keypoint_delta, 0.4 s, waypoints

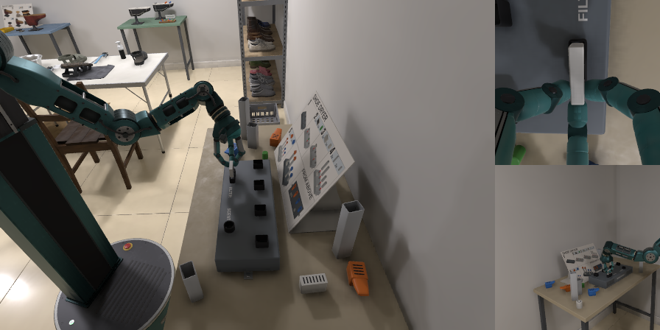R -87 575 743, 5 98 -20, -85 15 50, 9, tips 0 -14 152, 12 7 152, -9 5 152. Base. Camera 689, -3 62 78, 100 6 0

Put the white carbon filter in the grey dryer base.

R501509501491502504506499495t501509496i491490494m502498499
